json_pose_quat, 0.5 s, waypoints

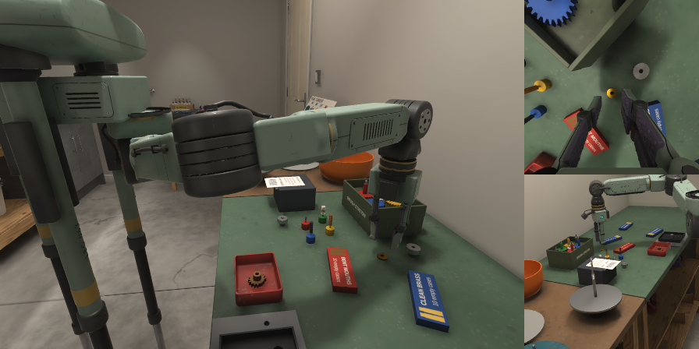R 739 -149 60, 0 0 -100, 71 -70 0, 32. Base. Camera 431 -610 382, 9 93 -35, 99 -10 -2
{"arm": {"position": [0.739, -0.149, 0.060], "rotation": [0.001, -0.923, -0.386, -0.002], "gripper": 0.032}, "base": [0.000, 0.000, 0.000]}

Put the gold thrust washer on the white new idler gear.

{"arm": {"position": [0.739, -0.149, 0.019]}}
